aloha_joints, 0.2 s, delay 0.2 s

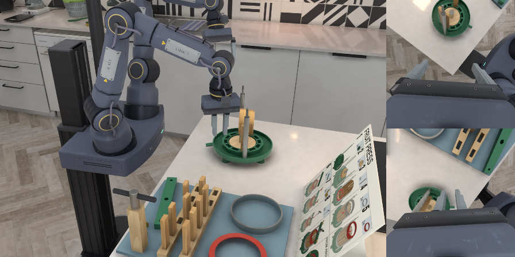R joints -41 26 -46 91 -1 69 64, 468 -219 182, 0 0 -100, -91 -41 0, 22. L joints -12 -3 -5 102 0 69 -56, 392 185 275, 19 -36 -91, -88 -48 1, 110. Torso joints 577. Base. Camera 643 -1271 789, -21 85 -49, 97 24 -1
[-0.217, -0.052, -0.084, 1.788, -0.008, 1.212, -0.970, 1.00, -0.711, 0.462, -0.799, 1.585, -0.026, 1.211, 1.124, 0.20, 0.577, 0.000, 0.000, 0.000]

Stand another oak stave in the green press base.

[-0.217, -0.052, -0.084, 1.789, -0.009, 1.211, -0.969, 1.00, -0.588, 0.430, -0.952, 1.551, 0.017, 1.224, 1.233, 0.20, 0.577, 0.000, 0.000, 0.000]
